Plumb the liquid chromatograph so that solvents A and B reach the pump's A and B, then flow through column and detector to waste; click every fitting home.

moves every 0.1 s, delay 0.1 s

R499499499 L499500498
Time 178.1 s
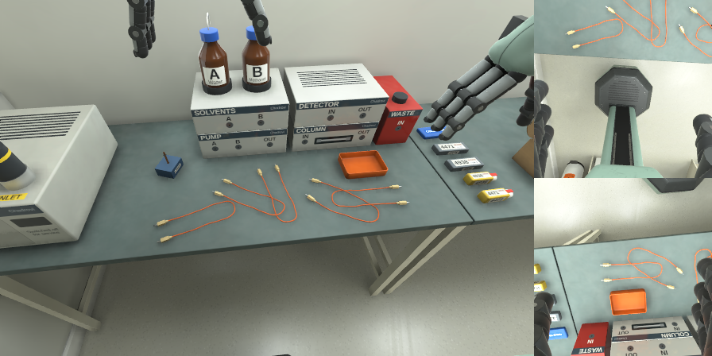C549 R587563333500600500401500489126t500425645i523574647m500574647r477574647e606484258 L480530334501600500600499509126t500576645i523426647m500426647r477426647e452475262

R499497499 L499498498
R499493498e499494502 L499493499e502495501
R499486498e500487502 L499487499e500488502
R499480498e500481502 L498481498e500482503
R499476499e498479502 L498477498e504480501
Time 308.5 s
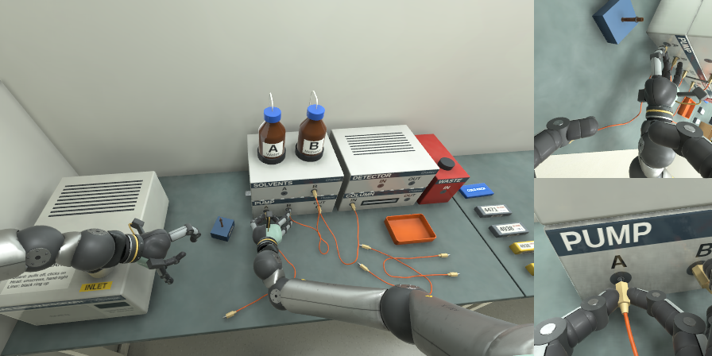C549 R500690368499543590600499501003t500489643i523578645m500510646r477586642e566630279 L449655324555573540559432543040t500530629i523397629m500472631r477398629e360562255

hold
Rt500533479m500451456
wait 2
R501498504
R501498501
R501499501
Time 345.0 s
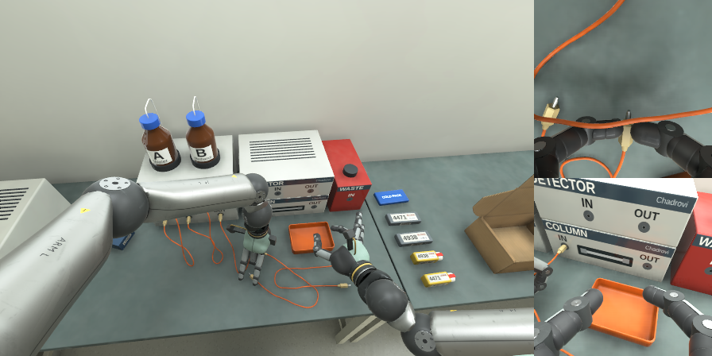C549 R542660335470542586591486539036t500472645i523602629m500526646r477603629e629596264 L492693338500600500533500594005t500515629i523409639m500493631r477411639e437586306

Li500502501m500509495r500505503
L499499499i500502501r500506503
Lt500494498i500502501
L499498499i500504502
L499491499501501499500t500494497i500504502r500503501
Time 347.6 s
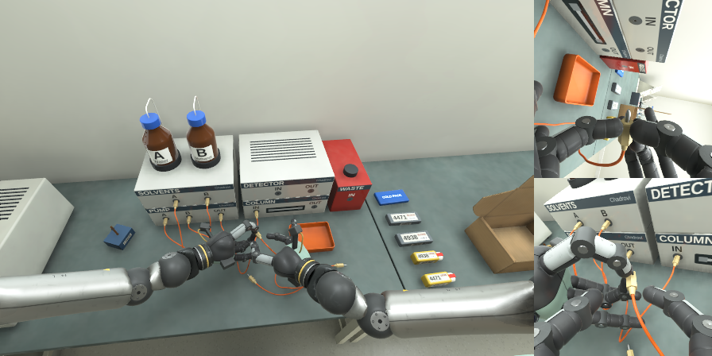C549 R498654326438541567579526556036t500472645i523602629m500526647r477603629e617606275 L491659337578526556521403515005t500515629i523422645m500492631r477422645e379596270

hold
hold
hold
R500502503501500498500t500503500m500497500
R500506508502501496500t500505500m500495500
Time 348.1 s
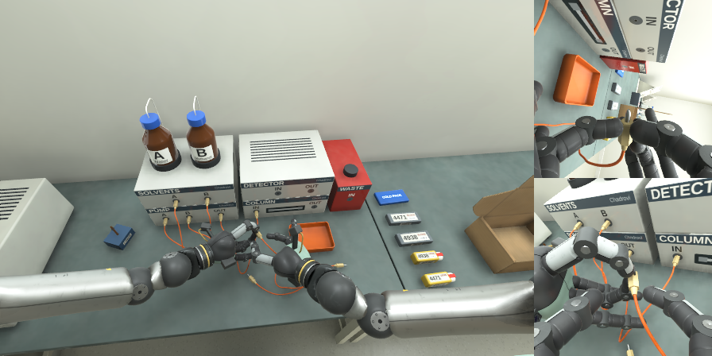C549 R498654326439541567579526556036t500472645i523602629m500526646r477603629e617606275 L492659337578526556521403515005t500515629i523422645m500492631r477422645e380596271

R498507511501501496500t500505500
R496506511501501497500t500505500m500495500
R495504508t500505500m500495500
R496503504t500505500m500495500
Rt500505500m500495500
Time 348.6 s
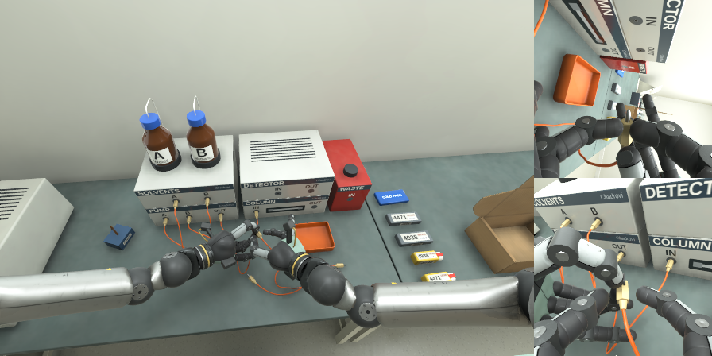C549 R496658332442543569581520555023t500479645i523602629m500519647r477603629e613608277 L492659337578526556521403515005t500515629i523422645m500492631r477422645e380596270

Rt500505500m500495500
R500499499t500505500m500495500
Rt500505500m500495500
Rt500505500m500495500
Rt500505500m500495500
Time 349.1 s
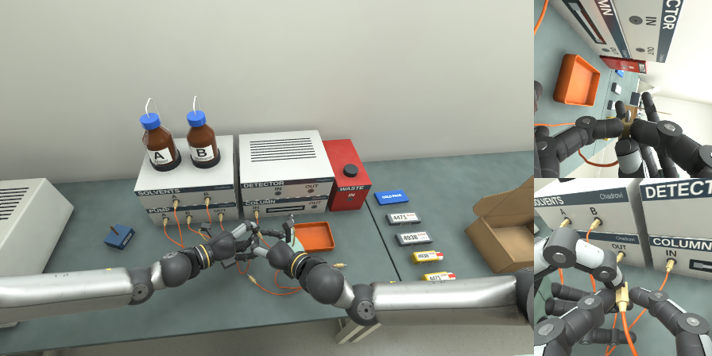C549 R496658332442543569581520555010t500485645i523602629m500512647r477603629e613608278 L492659337578526556521403515005t500515629i523422645m500492631r477422645e380596271

Rt500507497m500490496r500499501
Rt500521489i500496504m500469481r500494505
Rt500533478i500494505m500454462
Rt500536474i500494505m500451456r500494505
Rt500536475i500494505m500451456r500494505
Rt500535476i500494505r500494505
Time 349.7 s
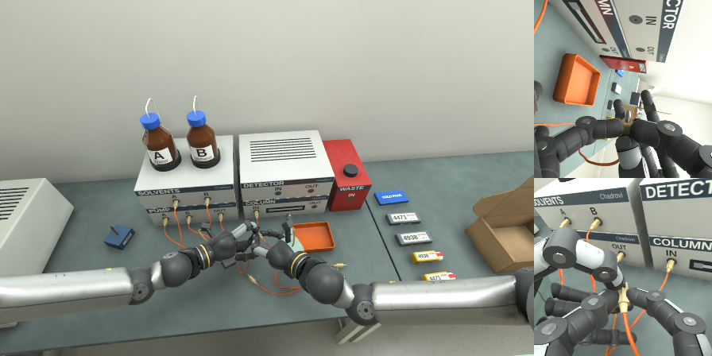C549 R496658332442543569581520555004t500488644i523597634m500510646r477597634e613608278 L492659337578526556521403515005t500515629i523422645m500493631r477422645e380596271

Ri500493505r500493505
Rr500493504 Lt500495498m500507496
R500499499r500494504 Lt500498499m500503499
R500499500i500496502r500493504 L499499500t500501500m500499500
Ri500495503r500493504
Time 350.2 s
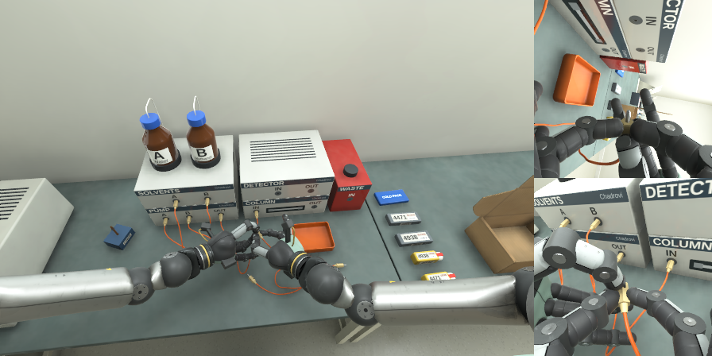C549 R496658333442543569581520555004t500489644i523589640m500510646r477588640e613608278 L492659337578526556521403515005t500515629i523422645m500492631r477422645e380596271

Lt500501500m500499500
Ri500495503r500496502 Lt500501500m500498500
L499499499t500503500m500497500
L496498496t500507499i500492496m500492499r500492496
R500500499i500499500r500498501 L492497493t500510499i500486492m500489499r500486492
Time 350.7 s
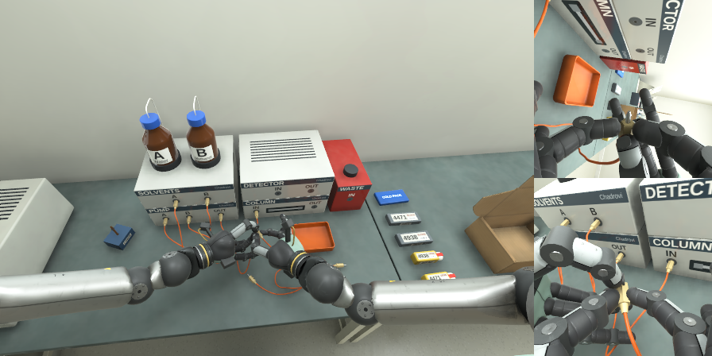C549 R496658333442543569581520555004t500489644i523582644m500510646r477581644e613608278 L491659337578526556521403515012t500519630i523421645m500489631r477421645e379596270

R506503502500502499500 L484495489499500501500t500511501i500486492m500487500r500483490
R513507506500504497500 L475493485498500503500t500511501i500487491m500487500r500487491e481481489
R525513512500508496500i500498501e503497499 L466493485495500508500i500489492r500488491
R534518518500511495500 L460494487492501512500t500503500i500491492
R540521521500513495500 L455494489489501516500t500500499r500494495
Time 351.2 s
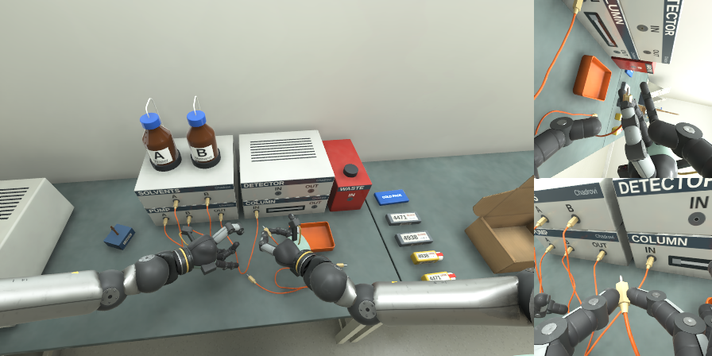C549 R506664338452546575587516546004t500489644i523581644m500510646r477579645e614608277 L476656330575538554531408522040t500531630i523400632m500473631r477400632e368583263

R543523522500514495500 L453496489487500518500
R543522522502514494500e499504497 L453496490487500519500i500496496
R543523522503514494500e496506498 L456496492487500518500i500496496
R543523523503515495500e493508498 L466497494490501514500i500496496
R543523523504515496500e491510498 L478498496494501509500
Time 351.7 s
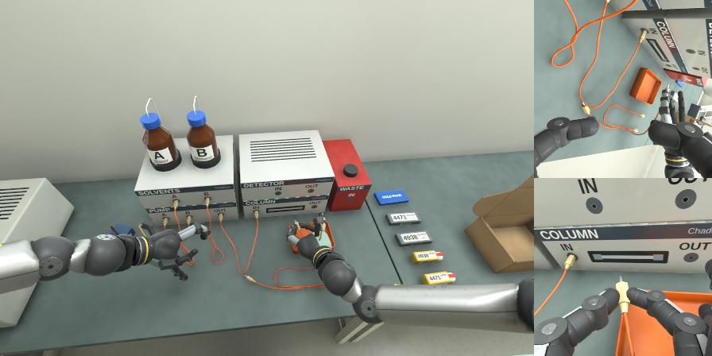C549 R527675350475547585597507525004t500489644i523580645m500510646r477579645e614609275 L454655326559568543555427540040t500530629i523402633m500472631r477398629e360568255

R538522522504513496500 L490499498497500505500
R531521522504510497500 Li500493494
R519517522503507498500
R508514521 Li500496496
R502510516
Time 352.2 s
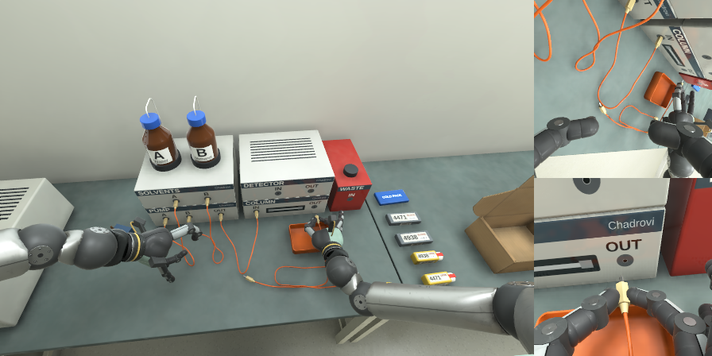C549 R544687364494542590600500507004t500489644i523580645m500510646r477579645e607615275 L450655325555573540560432542040t500530629i523397629m500472631r477398629e359565254

R501506510
R500502504 Li500496497
Li500496496
hold
Li500496497
R500499499500501500500 Li500498498
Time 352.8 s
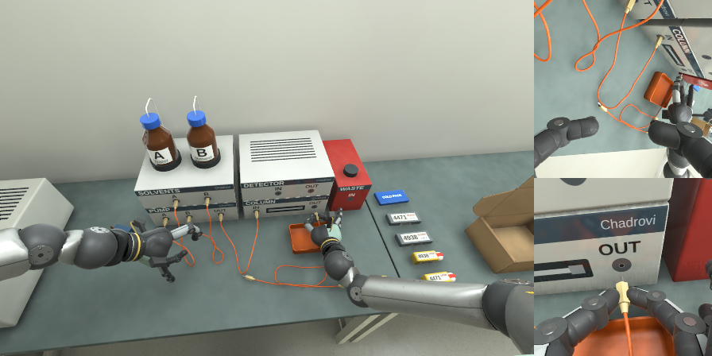C549 R544689367494542590600500507004t500489644i523580645m500510646r477579645e606616275 L450655325555573540560432542040t500530629i523400632m500472631r477398629e359565254

R500499502e496500505 Li500497497
R500500505500501500500
R500499507500501500500 Li500499499
R500499507500501500500
R500499506500501500500
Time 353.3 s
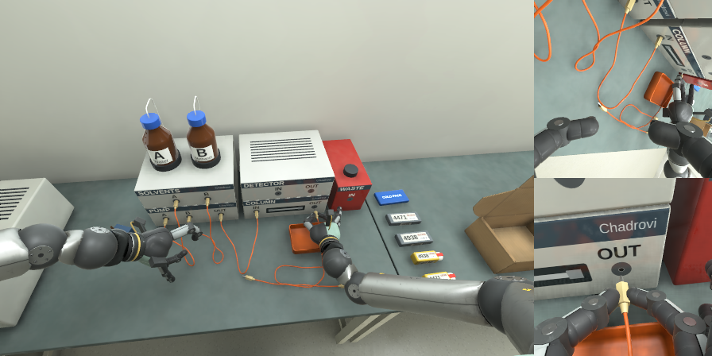C549 R544689369495543590600500505004t500489644i523580645m500510646r477579645e605616277 L450655325555573540560432542040t500530629i523397629m500472631r477398629e359565254

R500500505
R499499506
R499498506 L500499499
R499497508t500533477i500499500m500450455r500499500
R499497510500500500500
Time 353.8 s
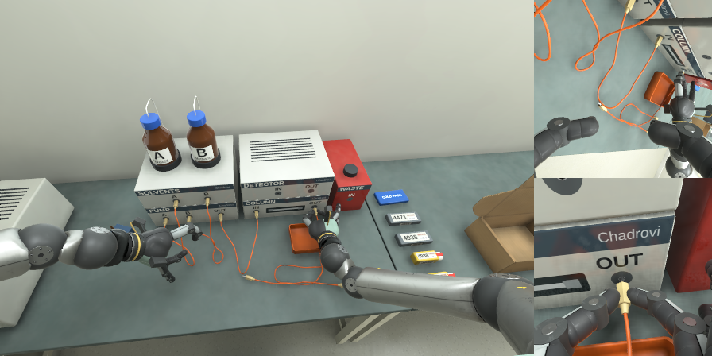C549 R543689372496543590600500504004t500489643i523580645m500510646r477579645e603616278 L450655325555573540560432542040t500530629i523397629m500472631r477398629e359565254

R499497508
hold
R499497507
hold
hold
R500498504t500532479i500499500r500499500
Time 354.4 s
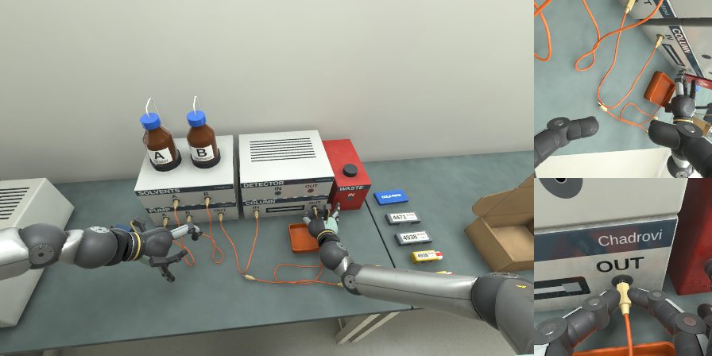C549 R543689373497544590600500504003t500489643i523579645m500511646r477578645e603616279 L450655326555573540560432542040t500530629i523397629m500472631r477398629e359565255

R501499501
R500499501
hold
R500498501
hold
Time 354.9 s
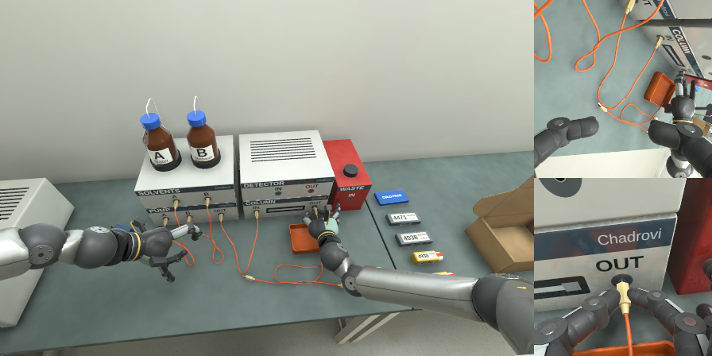C549 R543689373496543590600500504003t500489643i523577645m500510646r477577645e603616278 L450655325555573540560432542040t500530629i523397629m500472631r477398629e359565254

Rt500526485m500458469
Rt500509496m500483493
R500499500t500499500m500499500
Rm500500501
Rm500500499
Rt500500499m500500499
R501499498t500497500i500502499m500502499r500502499
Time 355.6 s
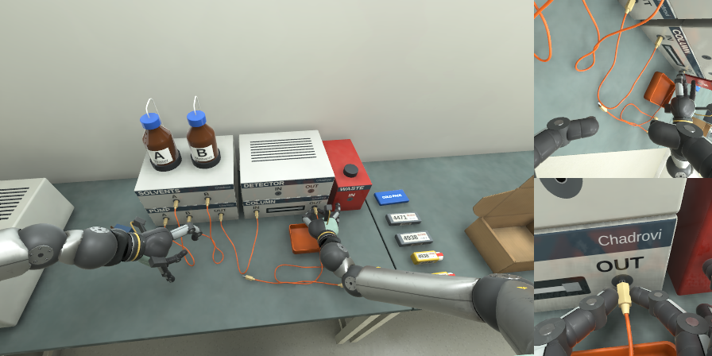C549 R543689373496543590600500504009t500487643i523577645m500513647r477577645e603616278 L450655325555573540560432542040t500530629i523397629m500472631r477398629e359565254

R502500490t500496500e502499500
R504501483m500502499
R503500487i500507497m500502500r500507497
Rt500499501i500515492r500515492
Rt500499501i500514492r500515492
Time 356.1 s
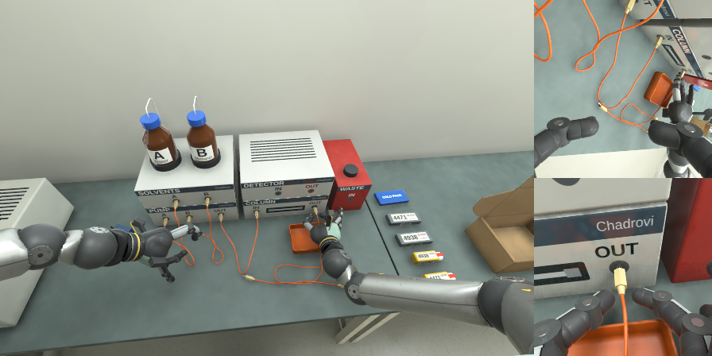C549 R544689368496543590600500504015t500483644i523582643m500516646r477582643e605616277 L450655325555573540560432542040t500530629i523397629m500472631r477398629e359565254

Rt500498501i500513491r500513491
Rt500499501i500512491m500499501r500512491
Rt500503501m500496501
R501498500
Rt500505500m500494500
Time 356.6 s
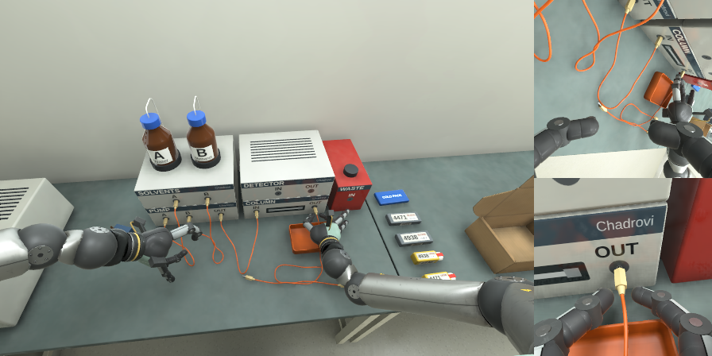C549 R544690368496543590600500504014t500483645i523602630m500514647r477602630e605616276 L450655325555573540560432542040t500530629i523397629m500472631r477398629e359565254

Rt500505500m500494500
Rt500506500m500494500
Rt500505500m500494500
R500499499t500504498m500493497
Rt500513494i500497503m500479489r500497502
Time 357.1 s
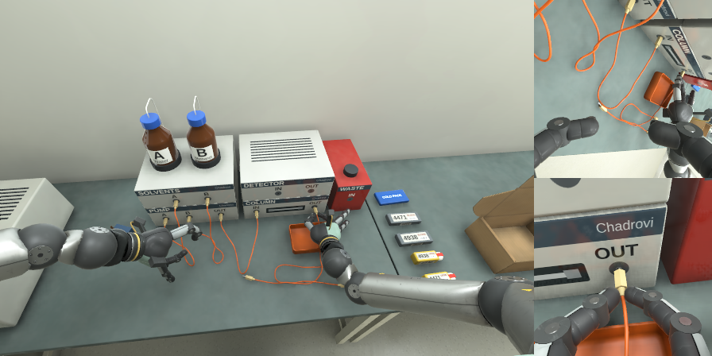C549 R544689368496543590600500504002t500488646i523602629m500509648r477603629e605616277 L450655325555573540560432542040t500530629i523397629m500472631r477398629e359565254

Rt500521489i500494505m500468480r500494505
Rt500524487i500494505m500465477r500494505
Ri500494505r500494505
R500499502i500494505r500494505
R500499505i500494505r500493505
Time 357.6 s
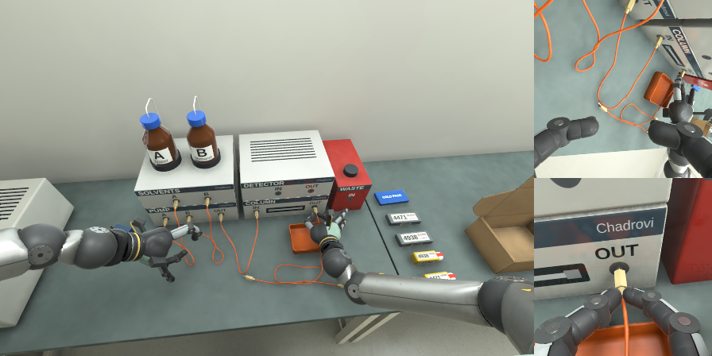C549 R544689368496543590600500504000t500490645i523596635m500507647r477596635e605616277 L450655325555573540560432542040t500530629i523397629m500472631r477398629e359565254

R500498507i500494504r500493505
R500497510
R500496512r500496503
R500495514
R499494517i500503498r500499500
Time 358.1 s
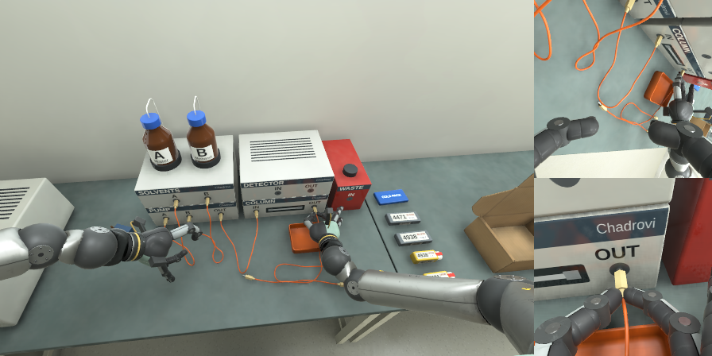C549 R544689371496544590600500504000t500490644i523585642m500507647r477588641e604616278 L450655326555573540560432542040t500530629i523397629m500472631r477398629e359565255

R499494518
R500494518
R500494520
R500493520
R500494518
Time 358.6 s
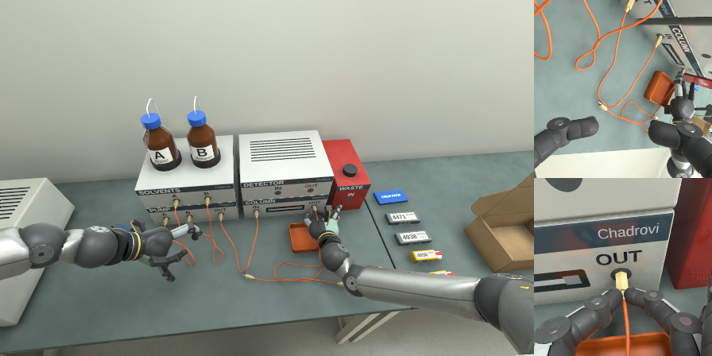C549 R543689373496545589600499505000t500491644i523586642m500508646r477583644e604616280 L450655326555573540560432542040t500530629i523397629m500472631r477398629e359565256

R501496512e497498506
R502497505
R502498501
R501499498
R501499498
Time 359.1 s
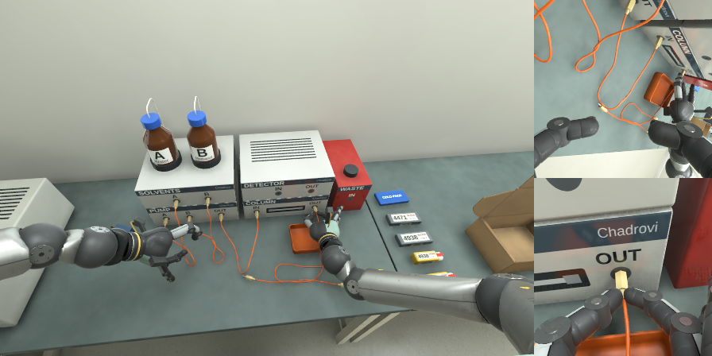C549 R544689370496543590600500504000t500491644i523586642m500508646r477583644e604616277 L450655325555573540560432542040t500530629i523397629m500472631r477398629e360565254

hold
hold
hold
hold
hold
R501499498t500519490i500504497m500470481r500507496 L507504498496498502500
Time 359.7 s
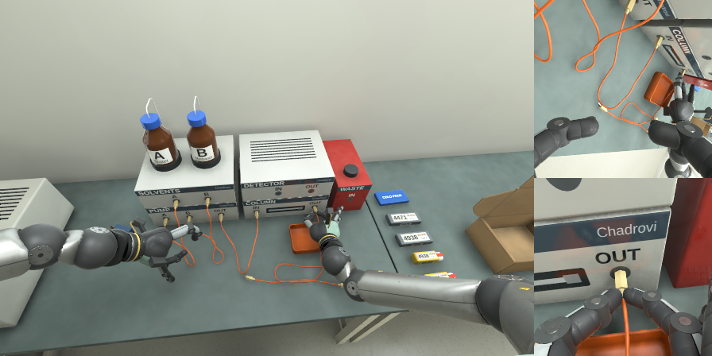C549 R544689370496543590600500504000t500490644i523586642m500507647r477583644e604616277 L450655325555573540560432542040t500530629i523397629m500472631r477398629e359565254

R501499497t500505496i500508494m500488492r500513491 L515510497491494504500
Rt500488500i500514489m500510499r500518487 L527518497484489508500
R501499497t500482501i500513490m500519500 L535525495479484512500
R501497494t500481501m500521501r500511491 L540529495478481515500
R502494491t500488501m500514501r500506494 L542530495478480516500
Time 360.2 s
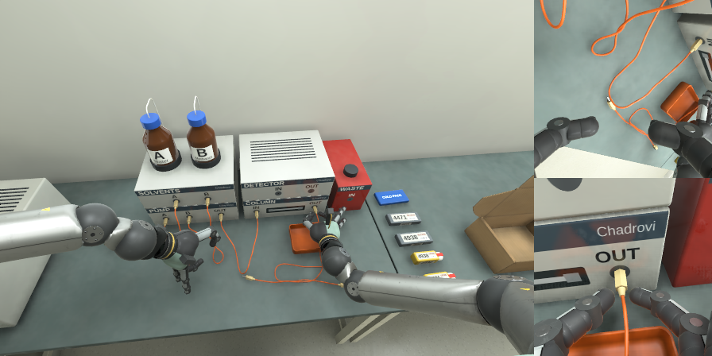C549 R544689369496543590600500504020t500480645i523593637m500518646r477598633e605616277 L462665323538588527556454569040t500530629i523397629m500472631r477398629e369568272

R502488484t500495500m500505500 L541531495480479517500
R502482478i500505496r500504496 L539532494483479517500
R502478473500498499500m500499500r500504496e516490495 L533531495487483515500
R501474469500496498500r500504496e519486494 L526531494490487512500
R498470467501491496500i500504497e524482492 L515524496495492507500
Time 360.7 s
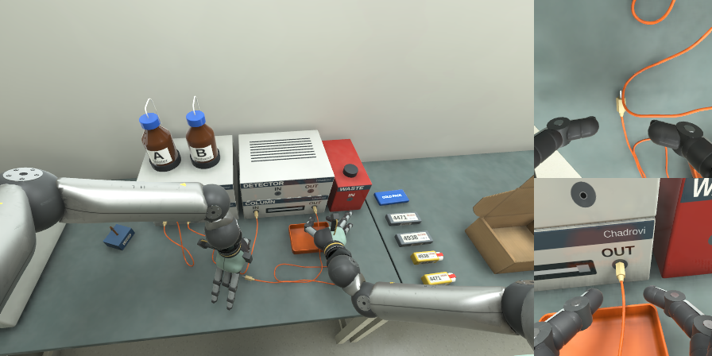C549 R544679357494544590600499507036t500472645i523596635m500526646r477599632e612611272 L481685320503600502532497595040t500530629i523397629m500472631r477398629e415580304

R495467463501486494500i500504497e529476490 L508517497498495504500
R494465462502483493500i500504497 L502508498
R495466463503482494500i500504496r500504496
R496474471503486495500
R497482480503491497500
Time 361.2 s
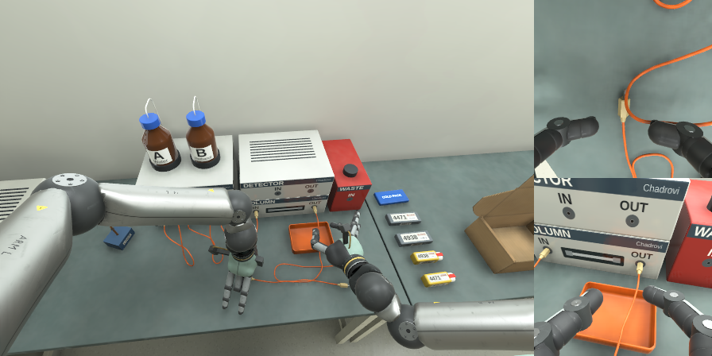C549 R543663339475543587594488533036t500472645i523600631m500526646r477598633e625600267 L484690320500600500528500596040t500530629i523397629m500472631r477398629e421583305

R497491490502495499500
R498497496r500504496
hold
hold
hold
Rr500504496
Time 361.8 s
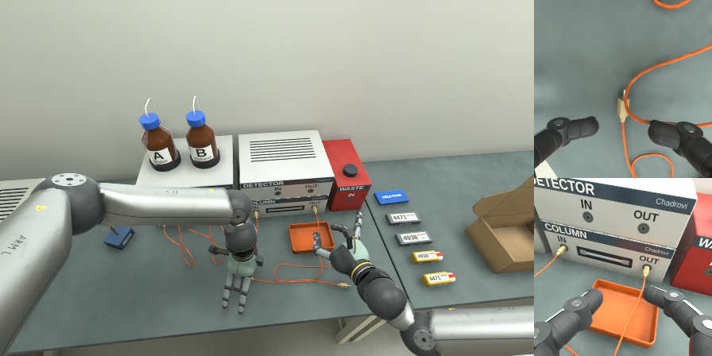C549 R542660336470542586591486538036t500472645i523602629m500526646r477598633e629596265 L484690320500600501528500596040t500530629i523397629m500472631r477398629e421583305

hold
R498499499 L498499499
hold
Rr500504496
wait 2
L508500497500499500500
Rr500504496 L516502494500497500500
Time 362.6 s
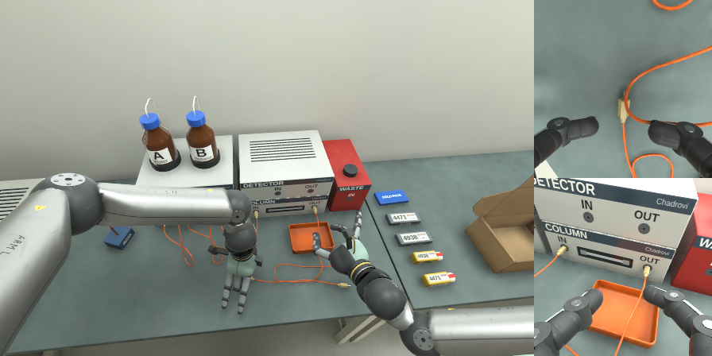C549 R542660336470542586591486538036t500472645i523602629m500526646r477597634e629596265 L484690320500600501528500596040t500530629i523397629m500472631r477398629e422584305

L517506494
L511510496
L504515497
L498518499
Rr500504497 L491516501
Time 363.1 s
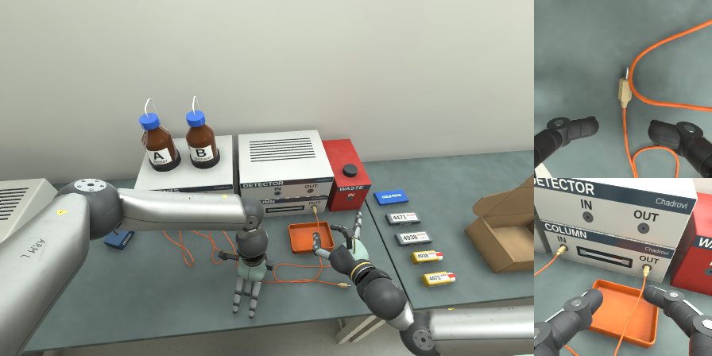C549 R541660336470542586591486538036t500472645i523602629m500526646r477597634e628596265 L490694318499600500526500597040t500530629i523397629m500472631r477398629e427587305

L485510503
L484504504
Rr500504496 L486501502
L492500501
Rr500504497
